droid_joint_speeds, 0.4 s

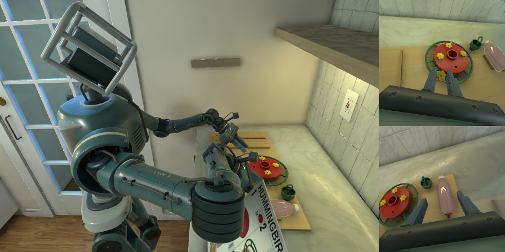R joints 107 55 -123 129 38 -78 -72, 487 -268 135, 69 -26 -68, -37 -93 -1, 72. L joints 40 15 -39 95 -142 65 1, 580 -1 97, 56 -54 -63, -69 -72 1, 24. Torso joints 475. Base. Camera 134 -697 687, 23 83 -50, 95 -30 -6

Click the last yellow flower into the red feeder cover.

[0.00, 0.00, 0.00, 0.00, 0.00, 0.00, 0.00, 0.35, 0.21, -0.35, -0.14, -0.55, 0.25, -0.16, -0.44, 0.88, 0.000, 0.000, 0.000, 0.000]
